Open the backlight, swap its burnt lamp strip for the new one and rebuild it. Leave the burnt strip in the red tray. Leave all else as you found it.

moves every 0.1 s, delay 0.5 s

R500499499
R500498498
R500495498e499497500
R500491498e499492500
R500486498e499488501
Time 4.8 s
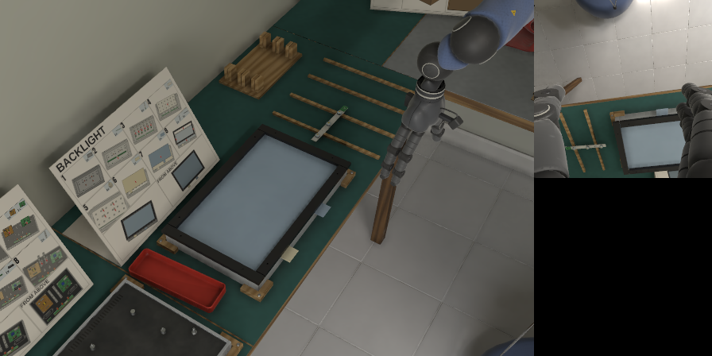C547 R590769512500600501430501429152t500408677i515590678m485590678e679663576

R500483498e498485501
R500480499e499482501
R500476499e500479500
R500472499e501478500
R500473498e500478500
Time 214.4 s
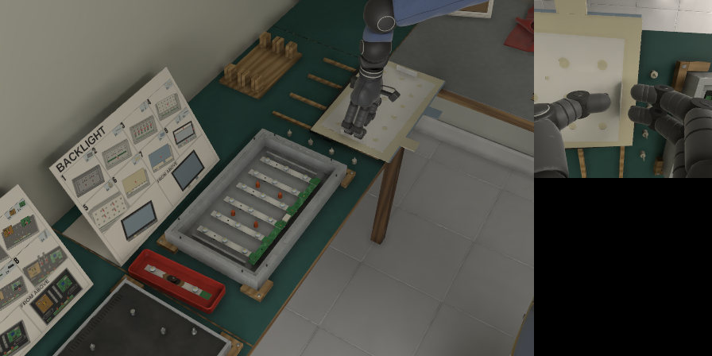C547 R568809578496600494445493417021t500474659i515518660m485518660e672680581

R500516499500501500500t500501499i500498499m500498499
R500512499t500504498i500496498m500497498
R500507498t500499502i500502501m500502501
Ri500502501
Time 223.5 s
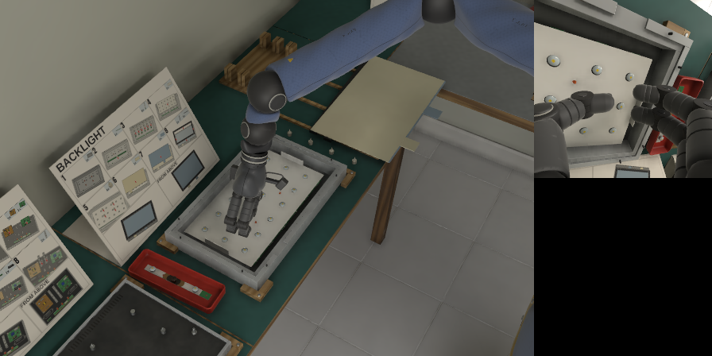C547 R493809494487595472474469409021t500478659i515521660m485521660e598692557

R545499543507476500500e527480513
R546499542506476501500e528482511
R546498542506476501500e530483511
R546498541507476501500
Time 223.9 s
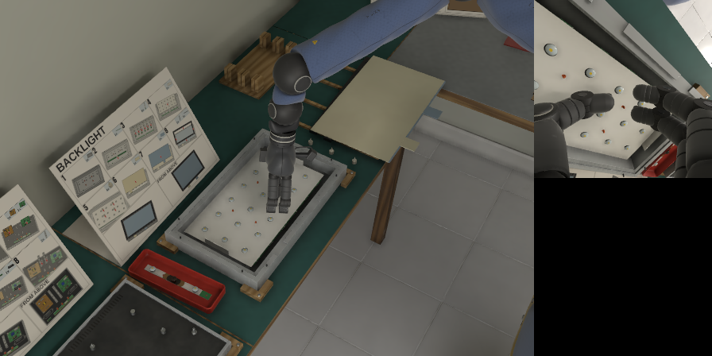C547 R512809512494597477508477403021t500478659i515521660m485521660e611684565

R545497542507477501500
R546499542507477501500
R545499541507477501500e543503512
R542502538506478501500e542509511
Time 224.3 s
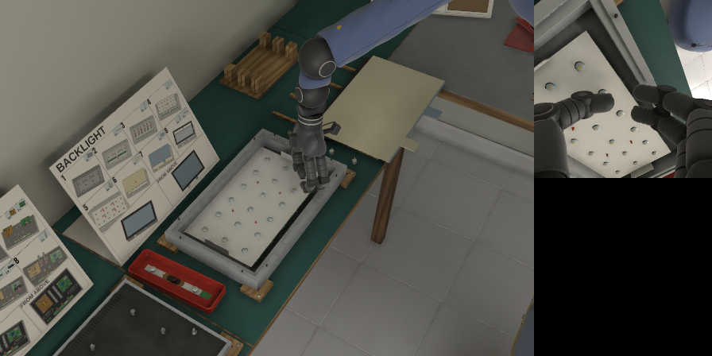C547 R531810530499599484541486410021t500478659i515521660m485521660e624675570

R537507532505481500500e537513509
R523514520504488500500e523519506
R511519509503494500500e509520503
R503512502e501512501
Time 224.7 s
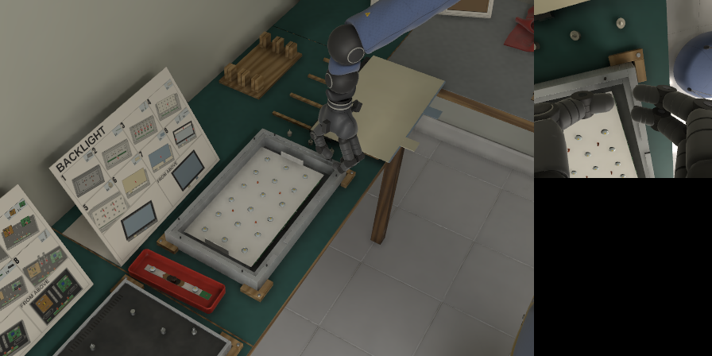C547 R550809548500600494569495428021t500478659i515521660m485521660e640670575

Re499506500
hold
hold
hold
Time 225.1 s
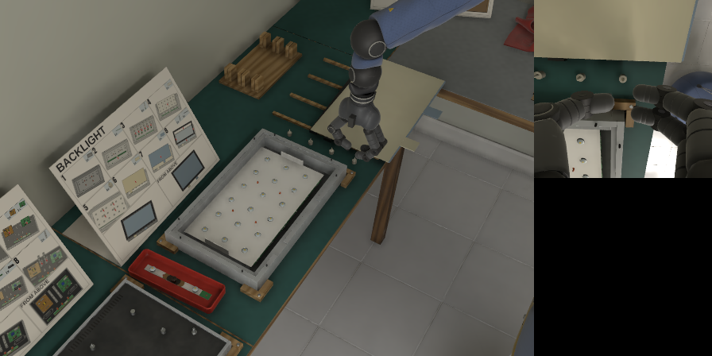C547 R563814560500600499584500446021t500478659i515521660m485521660e656675579

hold
R499499499
hold
R499498498
